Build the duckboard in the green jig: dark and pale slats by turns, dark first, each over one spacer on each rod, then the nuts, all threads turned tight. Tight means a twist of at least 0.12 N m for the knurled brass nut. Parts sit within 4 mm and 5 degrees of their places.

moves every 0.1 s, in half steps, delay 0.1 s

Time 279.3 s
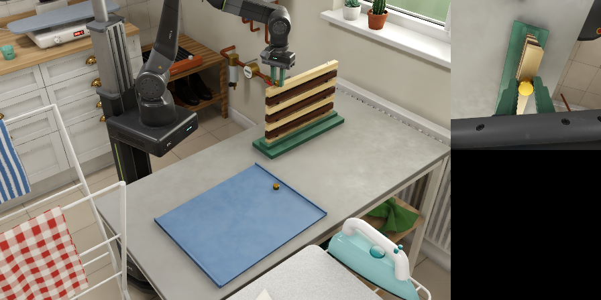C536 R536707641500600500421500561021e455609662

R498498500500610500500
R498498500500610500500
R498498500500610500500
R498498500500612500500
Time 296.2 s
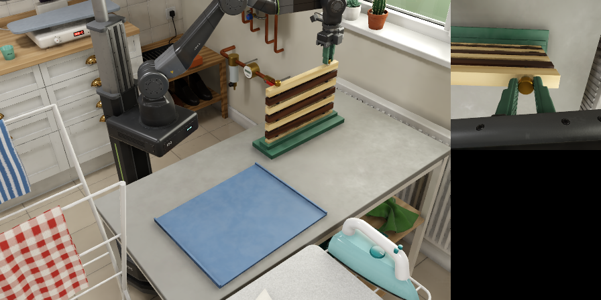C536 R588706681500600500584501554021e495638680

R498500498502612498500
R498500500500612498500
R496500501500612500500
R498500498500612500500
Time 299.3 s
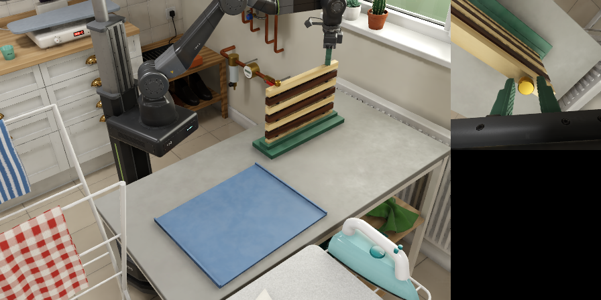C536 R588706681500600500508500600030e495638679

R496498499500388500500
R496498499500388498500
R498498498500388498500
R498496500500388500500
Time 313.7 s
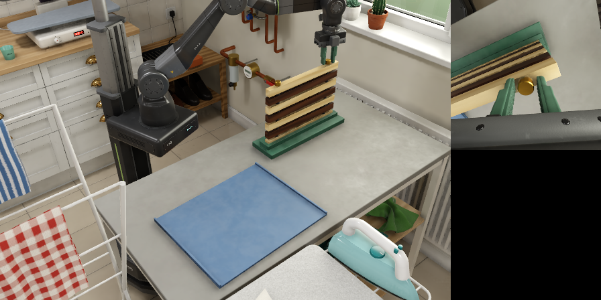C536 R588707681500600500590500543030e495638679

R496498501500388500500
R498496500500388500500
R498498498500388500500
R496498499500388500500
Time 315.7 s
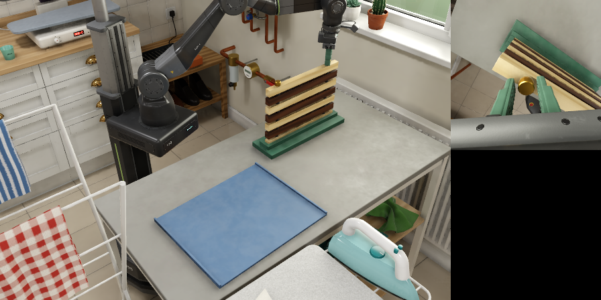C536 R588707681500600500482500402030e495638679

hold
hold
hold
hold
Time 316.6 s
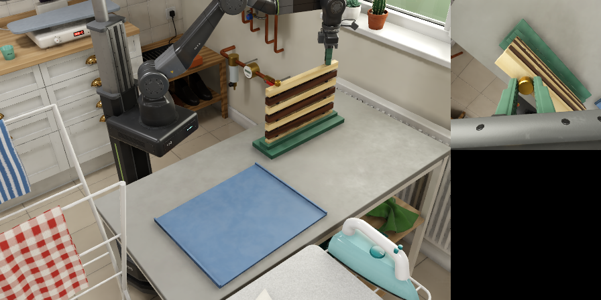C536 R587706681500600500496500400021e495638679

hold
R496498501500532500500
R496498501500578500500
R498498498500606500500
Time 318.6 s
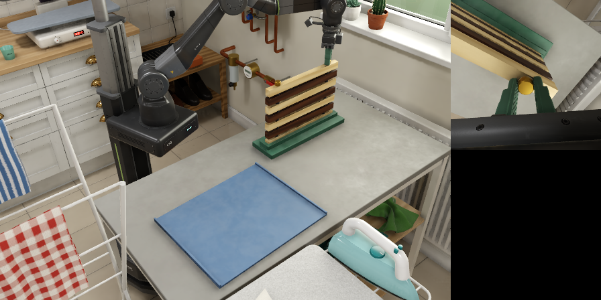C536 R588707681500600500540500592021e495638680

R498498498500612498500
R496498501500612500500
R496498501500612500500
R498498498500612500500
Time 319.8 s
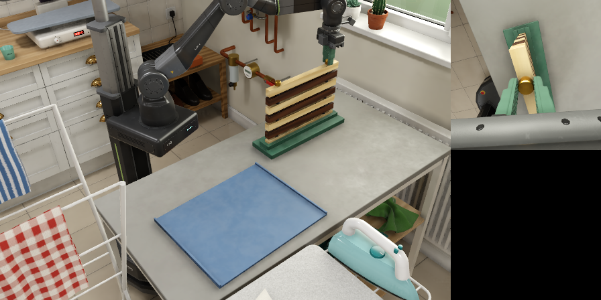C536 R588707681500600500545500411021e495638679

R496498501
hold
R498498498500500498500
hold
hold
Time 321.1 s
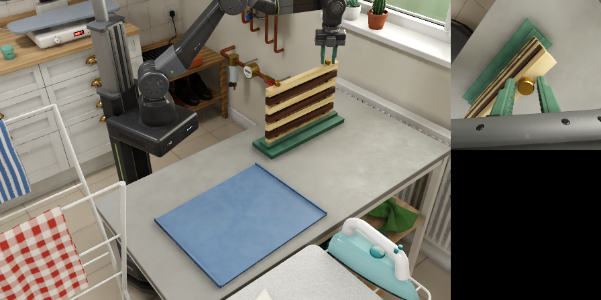C536 R588707681500600500600500502030e495638679

R498498498500388500500
R498498498500388500500
R496498501500388500500
R496498501500388500500
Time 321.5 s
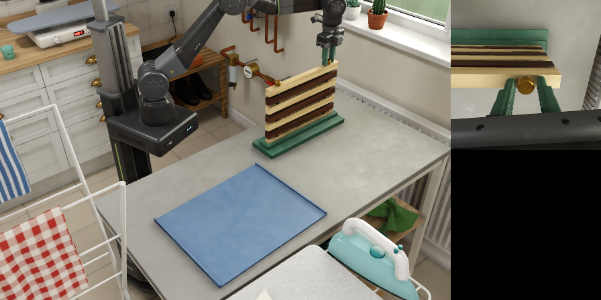C536 R588707681500600500565500576030e495638679

R496498501500388500500
R498498498500388500500
R498498498500388500500
R498498498500388500500
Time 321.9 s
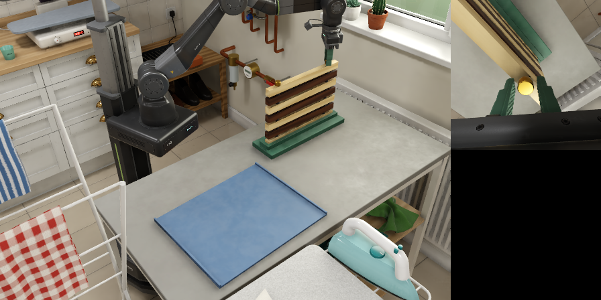C536 R588707681500600500487500599030e495638679

R496498501500388498500
R496498501500388498500
R496496499500388500500
R498498498500388500500
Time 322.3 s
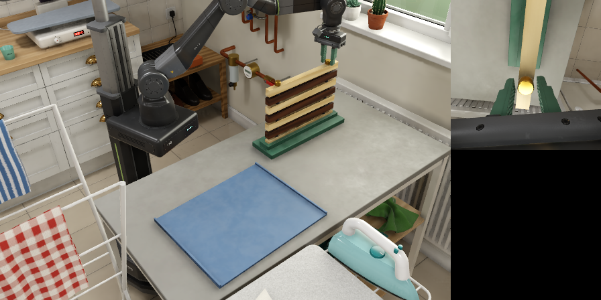C536 R587707681500600500412500548030e495638679

R498498498500388500500
R496498501500388500500
R496498501500388498500
R498498498500388498500
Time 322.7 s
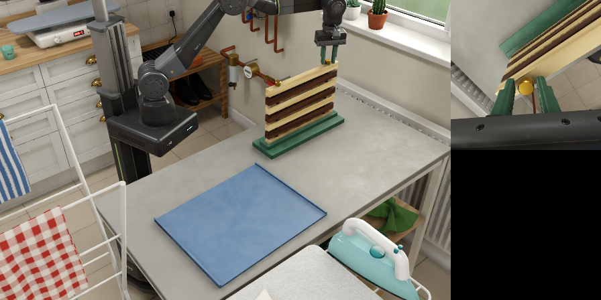C536 R588707681500600500403500477030e495638679

R498496498500388500500
R498498498500390500500
R496498501500400500500
R496498501500416500486
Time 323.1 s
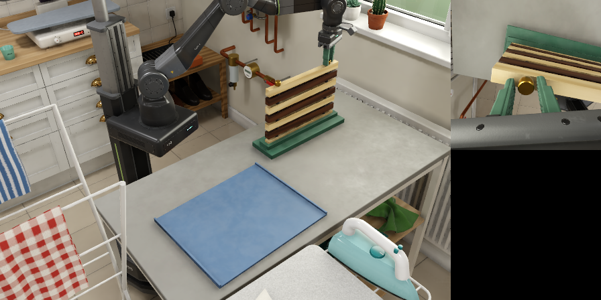C536 R588707681500600500452500412030e495638679

R496498501500442500500
R498498498500468498500
hold
R496498499500498500500
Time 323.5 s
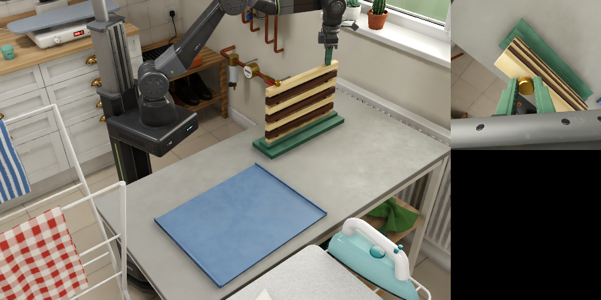C536 R588707681500600500495500400021e495638679

R496498499500500500493
R496498499500500500504
hold
hold
R496498499500546500500
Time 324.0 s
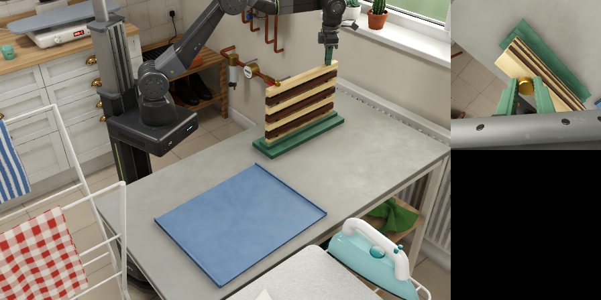C536 R588707681500600500497500400021e495638679

R496498499500592500500
R496498499500610500500
R496498499500612500500
R498498500500612500500
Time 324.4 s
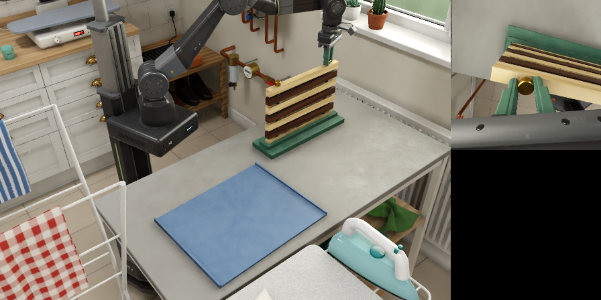C536 R588707681500600500437500422021e495638679

R498498500500612500500
R496498501500612500500
R496498501500612500500
R498498498500612500500
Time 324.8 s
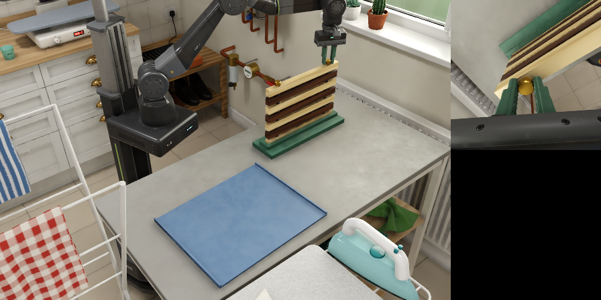C536 R587707681500600500400500495021e495638679

R498498498500612500500
R498498500500612500500
R496498501500612498500
R498498500500612498500
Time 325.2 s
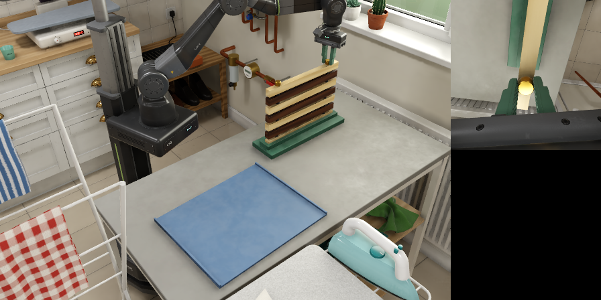C536 R588707681500600500429500571021e495638679

R498498498500612500500
R498498498502612500500
R498498500500612500500
R496498501500612500500
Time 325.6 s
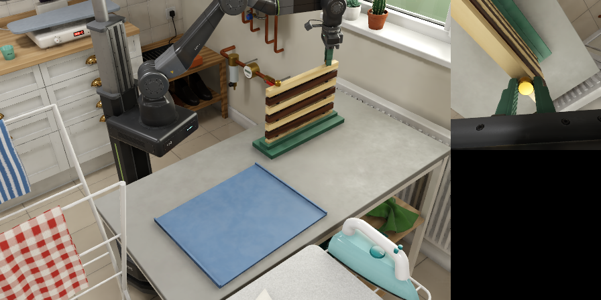C536 R588707681500600500505500600021e495638679

R498498500500612498500
R498498498500612498500
R498498498500612500500
R498498498500612500500
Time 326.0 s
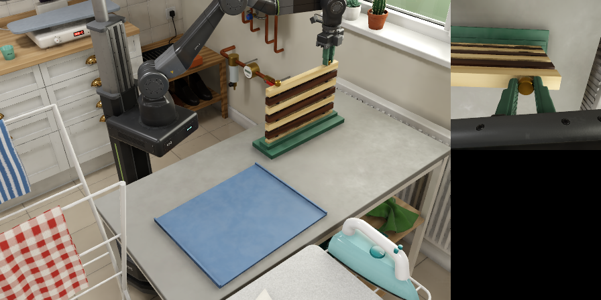C536 R588707681500600500578500563021e495638679

R496498501500612500500
R496498501500612498500
R496498499500612498500
R498498498500612500500
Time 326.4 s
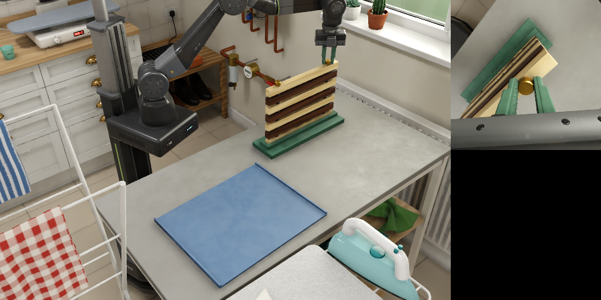C536 R588707681500600500599500484021e495638679

R498498498500610500500
R496498499500602498500
R496498501500586498510
R496498499500558500509
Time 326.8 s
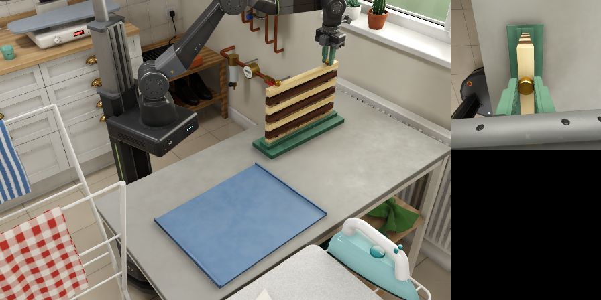C536 R588707681500600500559500419021e495638679

R498498498500530500500
R498498498500512500500
hold
hold
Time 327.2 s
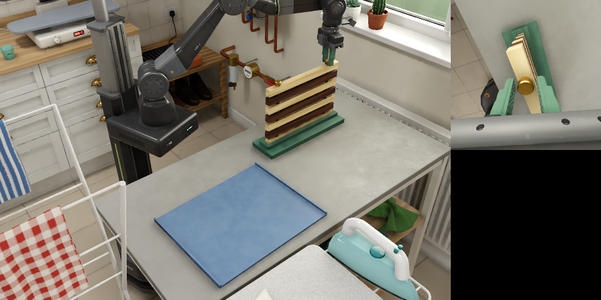C536 R588707681500600500541500409030e495638679

hold
hold
R496498501500454500500
R496498501500408500500
R496498499500392500500
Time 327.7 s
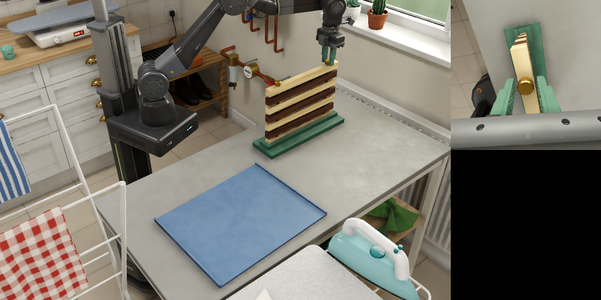C536 R588707681500600500561500421030e495638679

R498496498500390500500
R498496498500388500500
R496498501502390500500
R496498501502390500500
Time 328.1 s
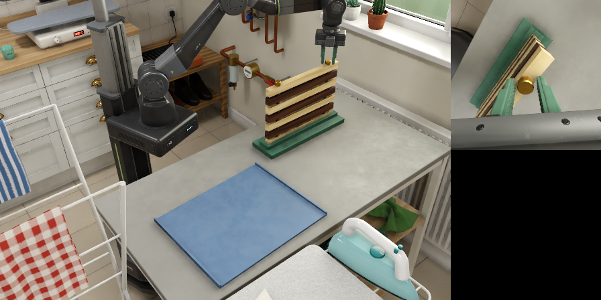C536 R588707681500600500600500491030e495638679

R498498498500388500500
R498498498500388500500
R496498501500390500500
R496498499500390498500
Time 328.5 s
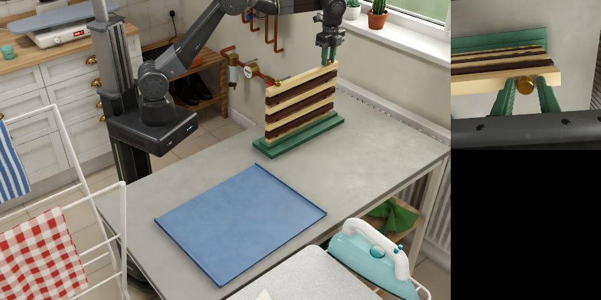C536 R588707681500600500574500567030e495638679

R496498499500390498500
R498498498500390500500
R498498500500390500500
R498498500500388500500
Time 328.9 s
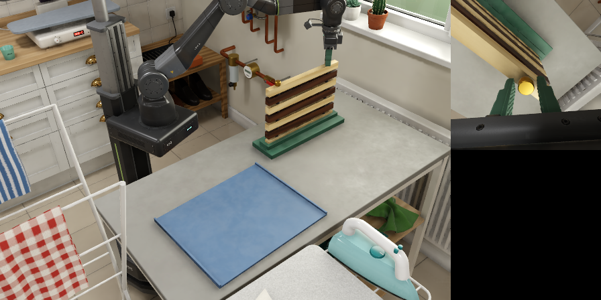C536 R588707681500600500501500600030e495638679

R496496499500388500500
R496498499500390500500
R496498499500392500500
R498498500500400498500
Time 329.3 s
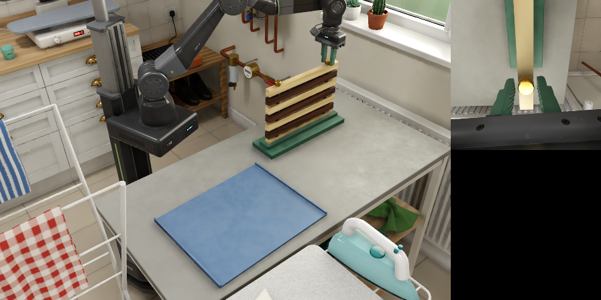C536 R587707681500600500420499561030e495638679

R498498500500414498470
R496498499500442500500
R496498499500470500500
R498498498500488500500
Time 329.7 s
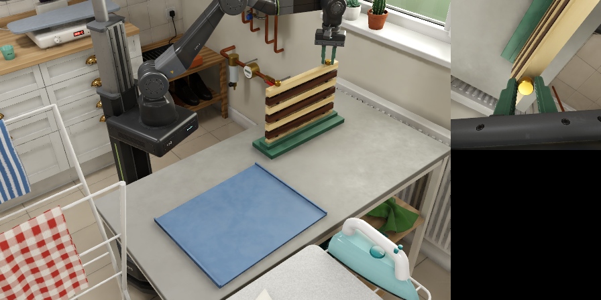C536 R588707681500600500402500521021e495638679

hold
hold
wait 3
R496498501500546498500
R496498501500592500500
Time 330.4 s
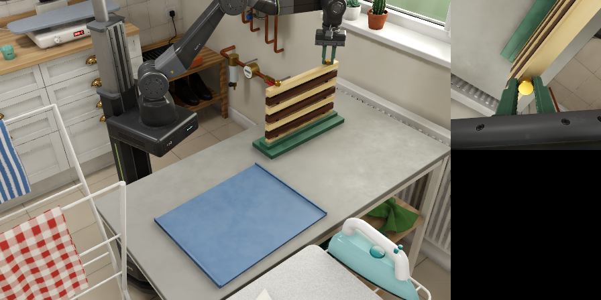C536 R588707681500600500402500518021e495638679

R498498500500610500500
R498498498500610500500
R498498500500610500500
R498498500500610500500
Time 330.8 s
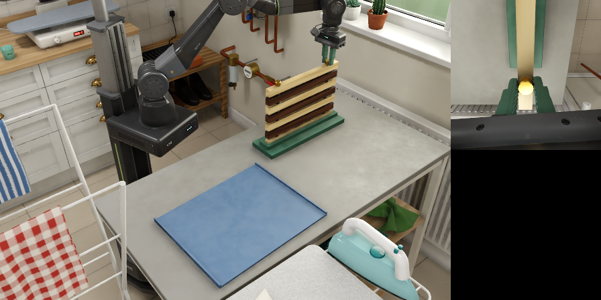C536 R588707681500600500440500580021e495638679

R498498500500612500500
R498498500500612500500
R496498501500610500500
R496498501500610500500
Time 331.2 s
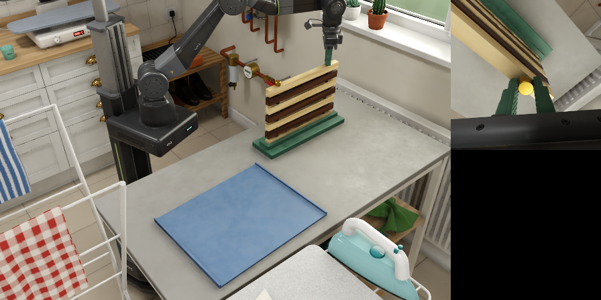C536 R588707681500600500519500598021e495638679

R498498498500610500500
R498498498500612500500
R498498498500612500500
R496498501500610500500
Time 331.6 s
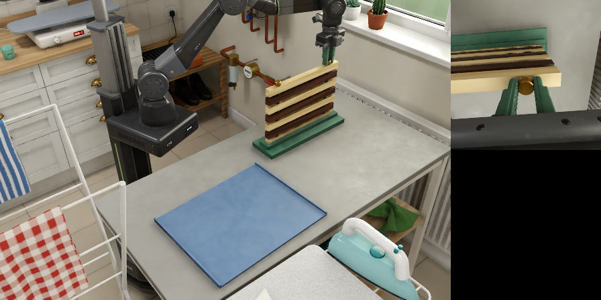C536 R588707681500600500590500544021e495638679

R496498501500612500500
R498498500500612500500
R498498498500612500500
R496498499500610498500
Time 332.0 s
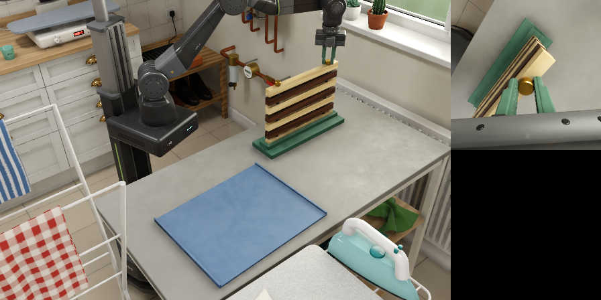C536 R588707681500600500597500474021e495639680

R496498499500598498500
R498496498500580500500
R498496498500558500500
R496498499500536500500
